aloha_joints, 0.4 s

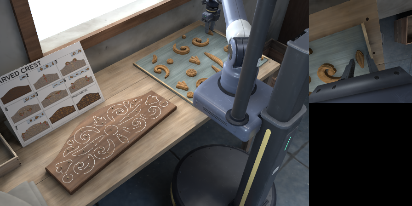R joints 40 83 31 0 67 -41, 560 -417 34, -1 1 -100, 2 -100 -1, 36. Torso joints 572. Base. Camera -504 990 1136, 52 -48 -70, -67 -74 0
[0.694, 1.449, 0.537, -0.003, 1.167, -0.717, 0.33, 0.572, 0.000, 0.000, 0.000]

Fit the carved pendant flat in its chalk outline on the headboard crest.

[0.694, 1.470, 0.527, -0.003, 1.155, -0.716, 0.33, 0.572, 0.000, 0.000, 0.000]
